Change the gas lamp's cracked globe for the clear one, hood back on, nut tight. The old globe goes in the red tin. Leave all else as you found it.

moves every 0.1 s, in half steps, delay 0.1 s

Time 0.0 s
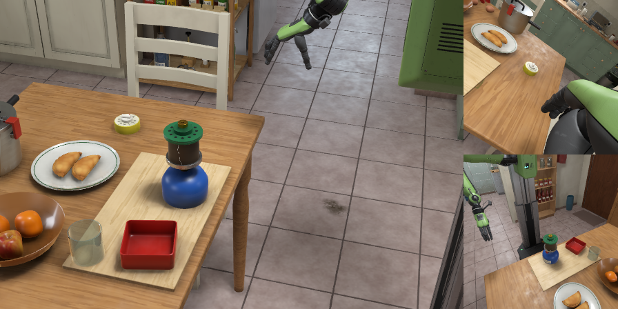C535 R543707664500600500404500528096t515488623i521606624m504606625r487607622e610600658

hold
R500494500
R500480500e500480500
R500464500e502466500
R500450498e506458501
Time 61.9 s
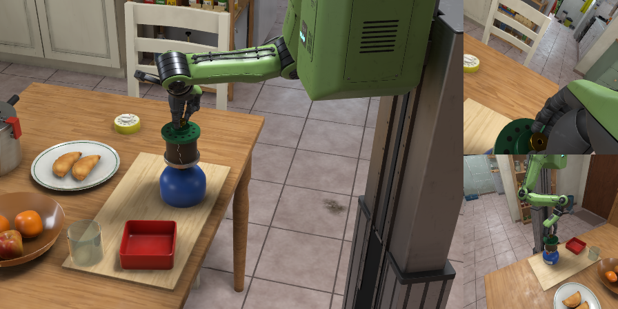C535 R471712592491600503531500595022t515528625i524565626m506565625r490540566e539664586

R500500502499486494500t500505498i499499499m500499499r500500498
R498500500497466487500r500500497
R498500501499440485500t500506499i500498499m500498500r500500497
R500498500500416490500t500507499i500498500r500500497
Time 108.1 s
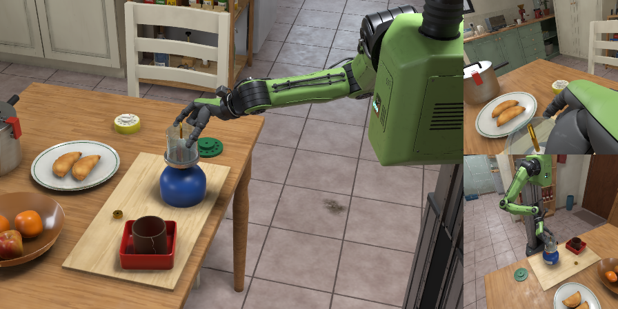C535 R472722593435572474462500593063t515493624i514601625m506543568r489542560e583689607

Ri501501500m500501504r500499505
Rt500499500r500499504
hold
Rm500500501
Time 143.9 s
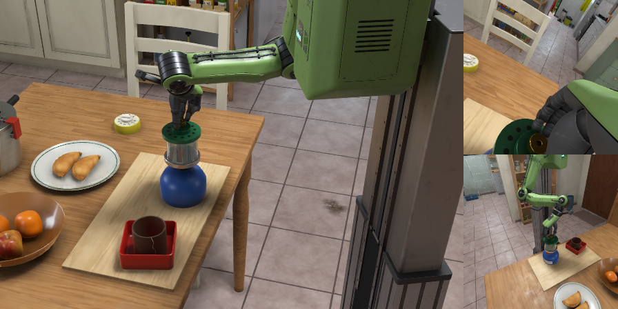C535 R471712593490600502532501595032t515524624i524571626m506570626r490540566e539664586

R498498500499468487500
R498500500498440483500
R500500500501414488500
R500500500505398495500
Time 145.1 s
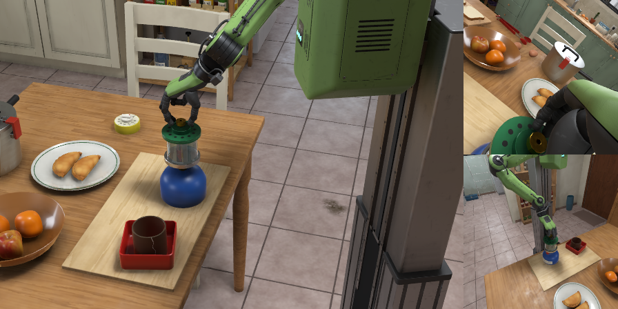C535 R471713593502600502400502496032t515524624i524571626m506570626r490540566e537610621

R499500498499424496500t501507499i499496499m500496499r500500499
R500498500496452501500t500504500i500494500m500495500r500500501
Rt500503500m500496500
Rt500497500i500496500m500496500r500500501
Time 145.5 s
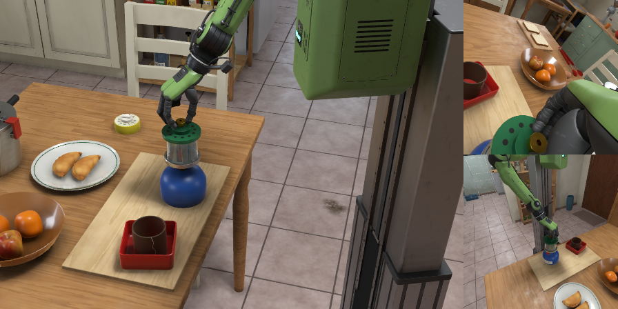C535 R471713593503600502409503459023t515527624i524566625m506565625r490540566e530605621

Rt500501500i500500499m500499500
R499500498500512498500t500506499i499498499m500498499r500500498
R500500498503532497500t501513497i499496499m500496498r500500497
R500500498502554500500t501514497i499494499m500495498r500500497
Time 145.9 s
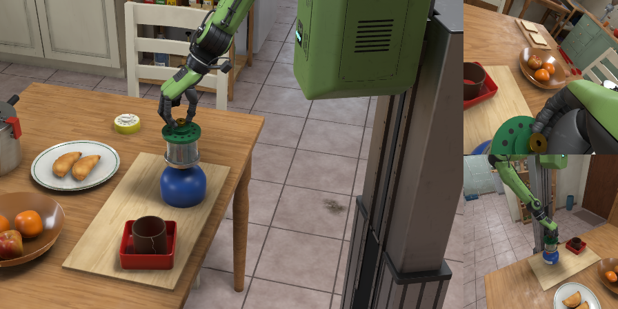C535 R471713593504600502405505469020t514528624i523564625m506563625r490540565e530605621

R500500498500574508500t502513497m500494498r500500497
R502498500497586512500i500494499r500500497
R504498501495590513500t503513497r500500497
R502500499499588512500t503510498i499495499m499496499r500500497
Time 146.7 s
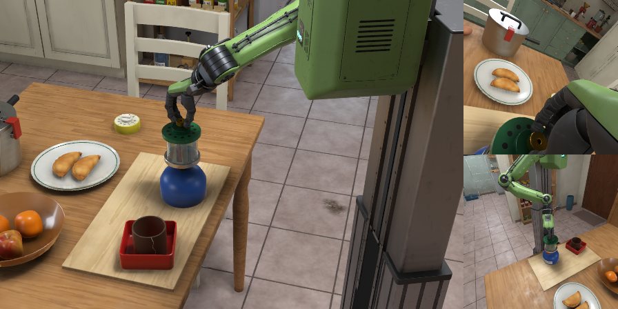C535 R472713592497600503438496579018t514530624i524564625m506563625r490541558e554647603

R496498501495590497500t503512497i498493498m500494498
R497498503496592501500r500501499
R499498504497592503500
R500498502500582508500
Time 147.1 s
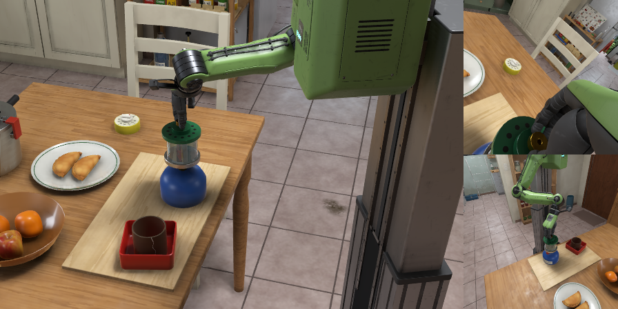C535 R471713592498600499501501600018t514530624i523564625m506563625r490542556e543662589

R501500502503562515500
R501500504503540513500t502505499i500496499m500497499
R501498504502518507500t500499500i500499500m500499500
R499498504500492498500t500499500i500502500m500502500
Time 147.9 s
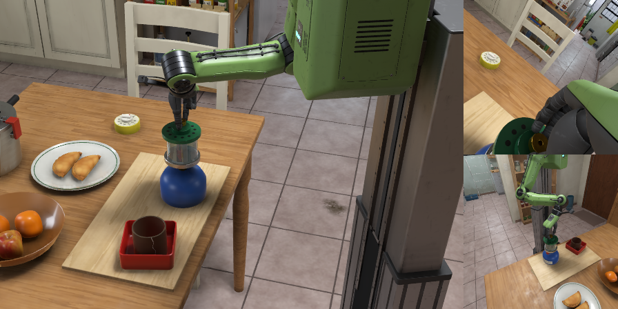C535 R471712592500600500491500600027t514526624i524568625m506568625r490542557e544660591

R504500499508392500500t501498500i500502500r500499505
R502500499507396506500t501499500m501501500r500499506
R502500500502402509500r500499505
R502500500497404503500r500499504
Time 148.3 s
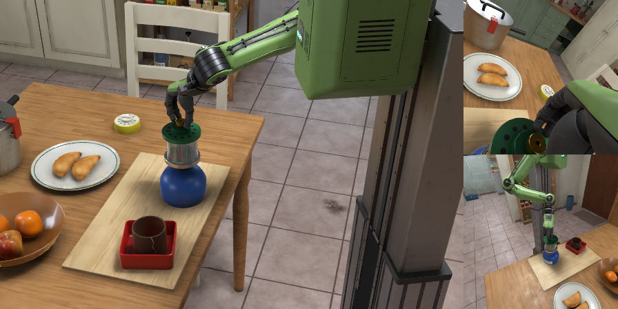C535 R471712593496600503425495566031t515524624i524570625m506570625r490541564e554639608

R500502500495402495500
R497504497497398487500
R495502497502396484500
R497500497503406488500t500502500i500499500m500499500
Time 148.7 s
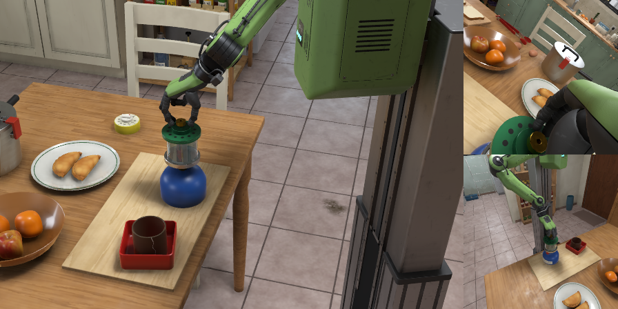C535 R471713593502600502400502496032t515523624i524570625m507570625r490540566e537610621

R499500498499424498500t501507499i500497499m500497499r500500499
R500498500496452501500t500504500i500496500m500495500r500500501
R502498500t500503500i500496500
Rt499497501m500496501r500500501
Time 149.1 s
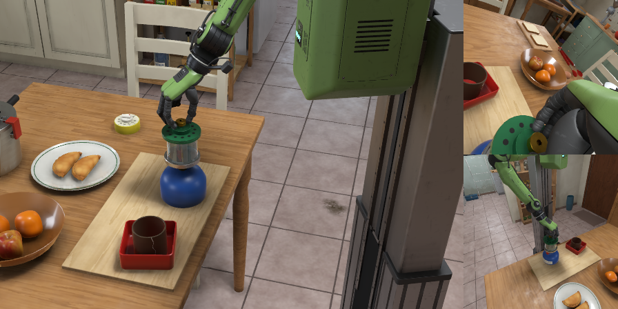C535 R471713593503600501409503459024t515527624i524566625m507566625r490540566e530605621

Ri500496500m500497500
R499502498500512498500t500504499i500499500m500498499r500500499
R500502498502532499500t501511497i499497499m500497498r500500497
R500500498502554500500t501516496i499496499m499495498
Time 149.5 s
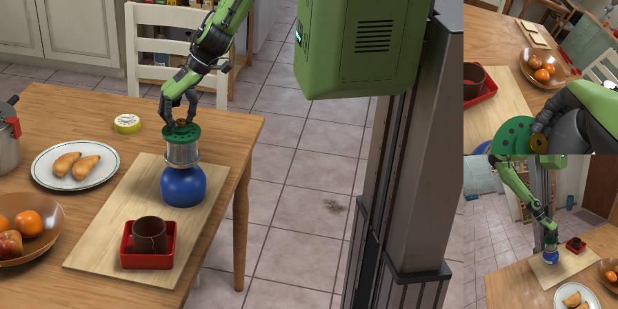C535 R471713593504600502405504469021t515528624i524564625m507564625r490540565e531606621

R502498500499574506500t501511498i499497499m499496499r500500497
R502498500497586512500t502511498i499496499m500495499r500500497
R502496499497590514500t502511497i499494498m500495498r500500497
R502498499500588510500t502513497i499493498m500494498r500500497
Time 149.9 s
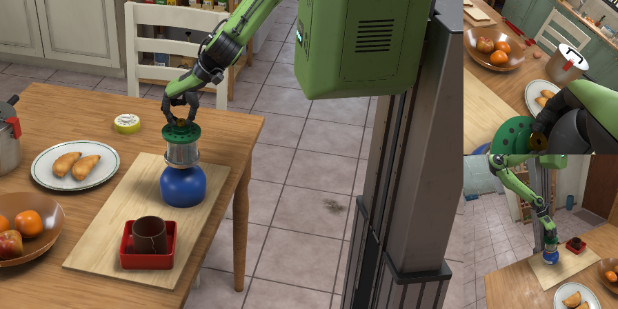C535 R472713593497600499404498529019t514530624i523564625m506563625r490540561e546620618

R500500498505582505500i499492498r500500497
R497498497504580499500
R496498499501584494500r500501497
R496498501498588493500
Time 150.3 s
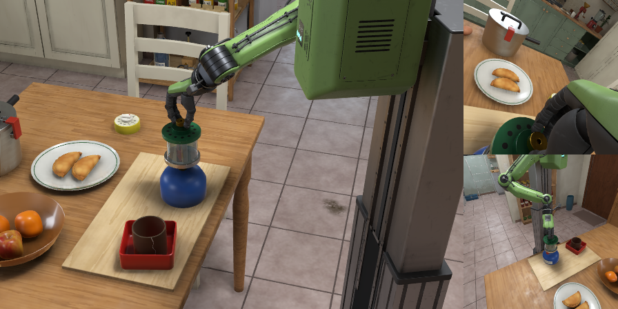C535 R472713592497600503439496579018t513530624i523564625m506563625r490540558e554647603

R496498501495590497500
R497498503496590501500t504512496m500493497r500501499
R499498504497592503500
R501500502500582508500
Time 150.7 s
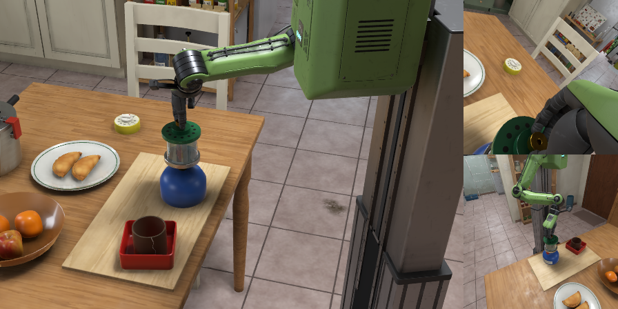C535 R471713592498600499501501600018t514530624i523564625m506563625r490542556e543662589

R501500502503564515500r499501499
R501498504503540513500t502506499i500496499m500497499r500501500
R501498504t499500500i500499500m500500501r500499500
Rt500499500i500502500m500502500r501499501
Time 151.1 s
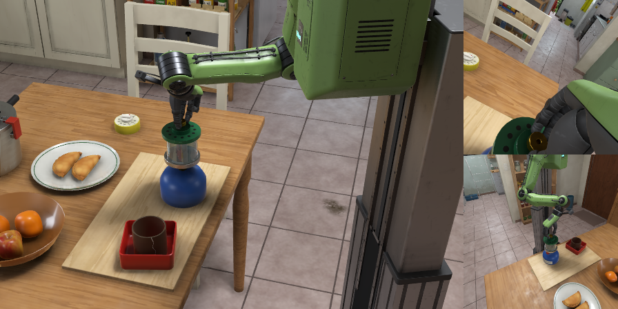C535 R472713592491600502533501595019t514529624i524564625m506563625r490542556e539664585

Rt500498500i499503500m500503500
Rt500497500i500504500m500504500
Rt500495500i500504500m500505500r500500502
Rt501496500m500504500r500499505
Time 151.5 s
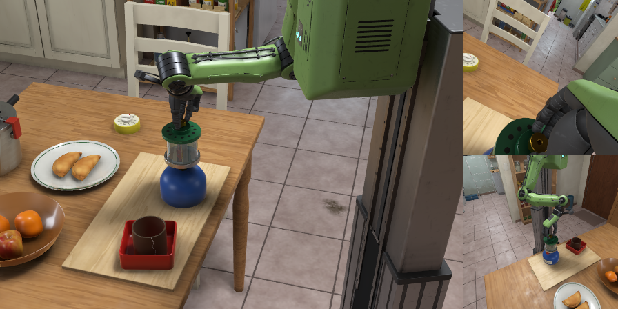C535 R471712592491600502532501595027t513526624i524568625m506568625r491542557e539664586

Ri500502500r499499505
R500500500499488496500r499499506
R498500500499466487500r500500505
R498500501499440485500
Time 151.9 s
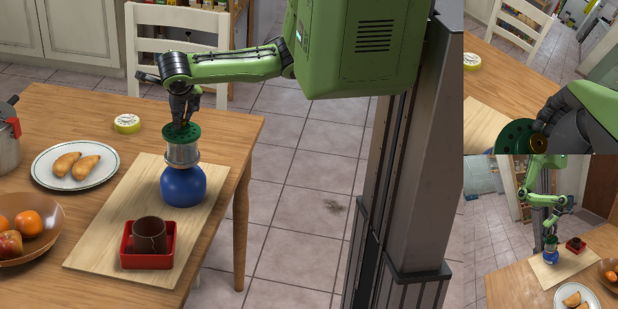C535 R471713592495600501521501598031t514524624i524570625m506570625r490540564e540664587

R500500500501414488500r500500502
R500500498505398495500
R502498499508394500500
R502500499507396504500
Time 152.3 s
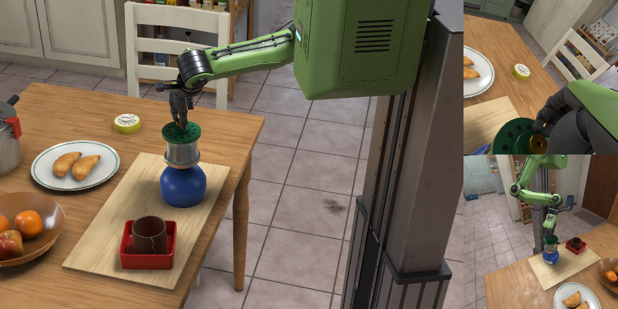C535 R471712593500600503454498589031t514524624i524570625m506570625r490540566e551652598

R502500499502400507500
R502500500495402505500
R498500500493402494500
R497502497497400487500
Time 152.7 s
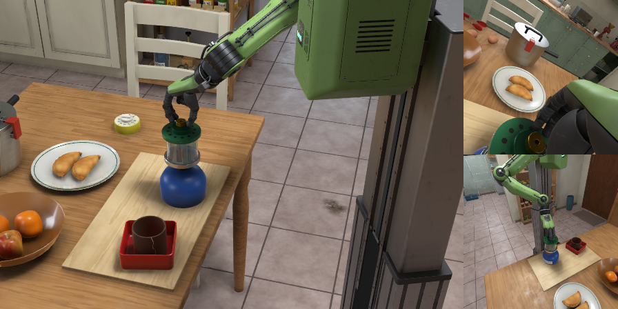C535 R472712593497600501406497534031t515523624i524570625m506570625r490540566e547622618

R495502497504398484500
R497502497503406488500t501502500i500499500m500499500
R499500498499424496500t501507499i500497499m500497499r500500499
R500498500496452501500t500504500i500495500m500495500r500500501
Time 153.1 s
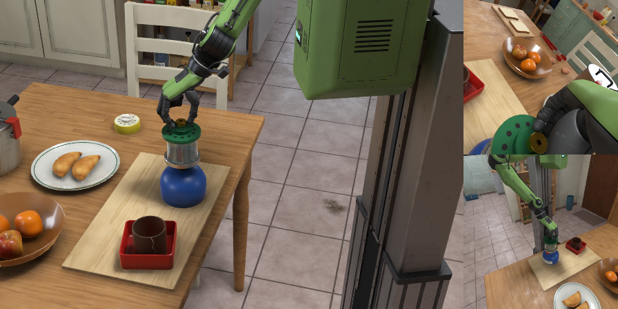C535 R471713593504600503406504467028t515526624i524569625m506569625r490540566e531605621

Rt500503500r500500501
Rt500497501i500497501m500496501r500500501
Rt500501500i500500499m501500500
R499500498500512498500t500506499i500497499m500498499r500500498
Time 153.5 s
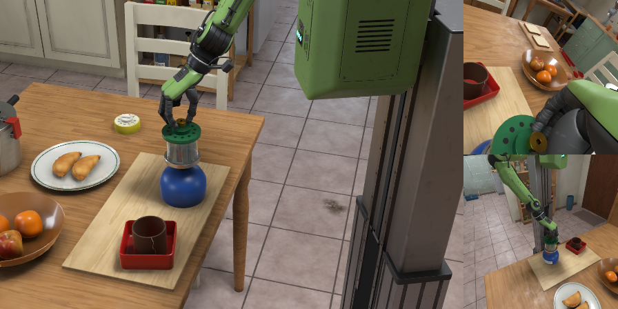C535 R471713593503600502409503460023t515526624i524565625m506565625r490540567e530605621

R499500498502532499500t501512497i499495498m500496498r500500497
R500500498502554500500t501515496i499493499m499494498
R502498499499574506500r500500497
R502498500497586512500r500500497
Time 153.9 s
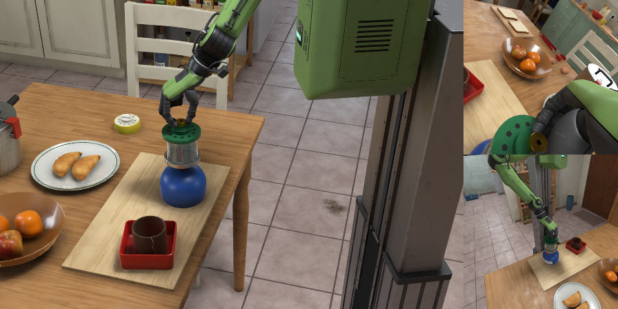C535 R471713593503600501400503496018t514530624i523564625m506563624r490540563e536610621

R502498500497590514500t503513497i499494498m500495498
R502498500499586512500r500500497
R500500498505582505500i499493498
R497500497507580498500r500501497
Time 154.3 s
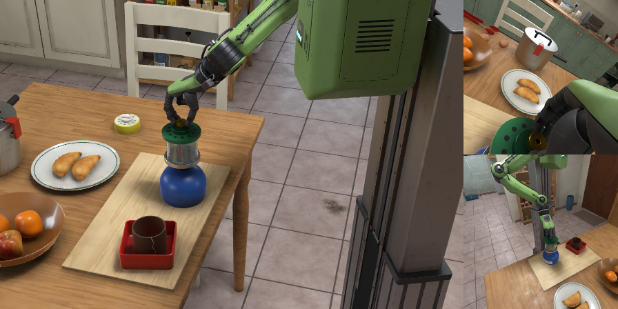C535 R472713593495600501418495557018t514530624i524564625m506562624r490540560e553634612

R494500499501584494500
R496500501495588495500
R495500503495590497500r500501498
R497498503496590499500
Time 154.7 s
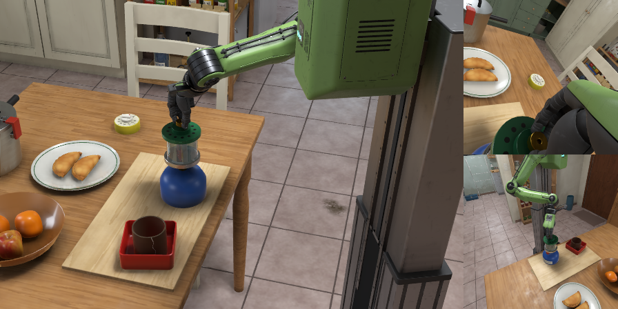C535 R471713592500600500468499595018t513531624i524564625m506563624r490542558e549656595

R499498504497592503500
R501500504500582508500
R501500504503564515500t505511497r500501499
R501500504503538513500t502506499i499496499m500497499r500501500
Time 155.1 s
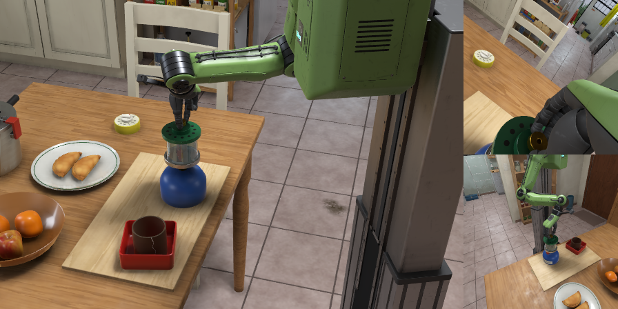C535 R471713592493600501526501597018t513531624i524564625m506563624r490542556e540664586

R501500504502516507500t499500500i500499500m500500501r500500501
R499500504501492496500t499499500i500501500m500502500r500499501
R497500503499466487500t500498500i500503500m500503500r500499500
R497500503499438485500t500497500i500504500m500504500
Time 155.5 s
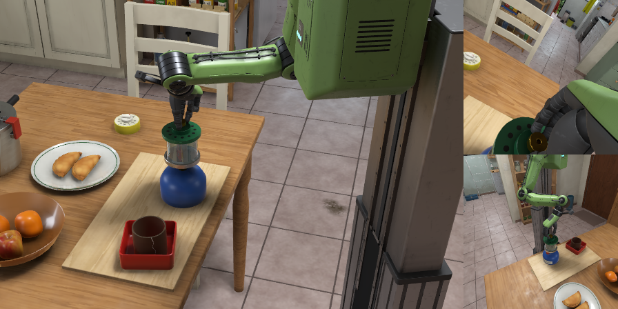C535 R471713592495600500522501598022t513528624i524566625m506565625r490542557e540664586

R499500504502414490500t501495500i500505500m500505500r500499502
R502500500505398495500t501496500r500499505
R502500499509392498500t502497500r500498506
R502500499507396504500r500499506
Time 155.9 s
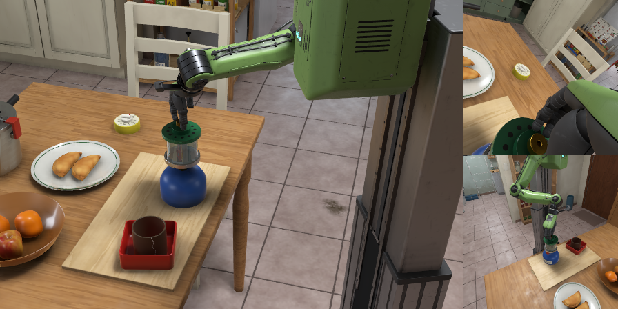C535 R471713593500600502453498588031t514524624i524570625m506570625r490541561e551653598

R502500500502402509500r500500505
R502500500497402503500
R500500500495400495500
R496502499497400487500
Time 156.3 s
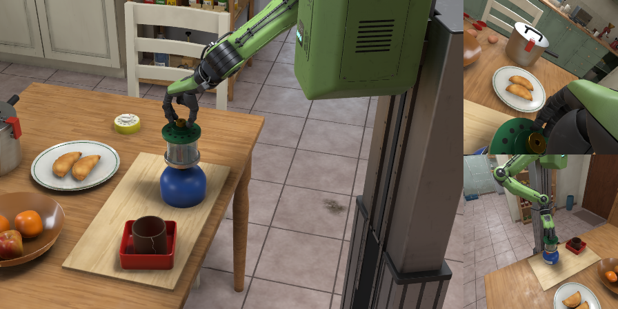C535 R472712593497600501406497534032t515523624i524570625m506570625r490541566e548623617

R497502497501398486500
R497502497502406490500t500502500i500499500
R499500498499424496500t501507499i499496499m500498500r500500499
R500498500498452500500t500505500i500495500m501496501r500499500
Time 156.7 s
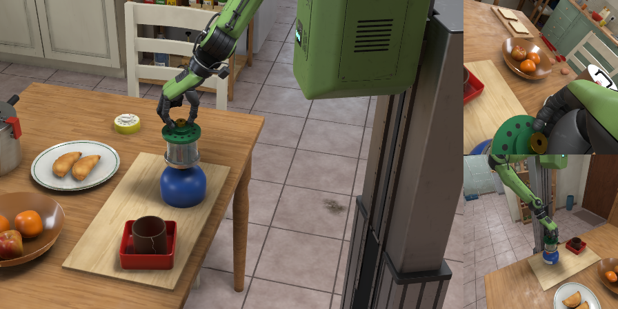C535 R471713592503600502405504468029t515525624i524569625m506570625r490541566e531606621

R502498500498480501500i500495500
Rt500497500m500496500r500500501
Rt500501500i499500500m500499500
R498500500500514498500t500506499i499498500m500498499r500501499
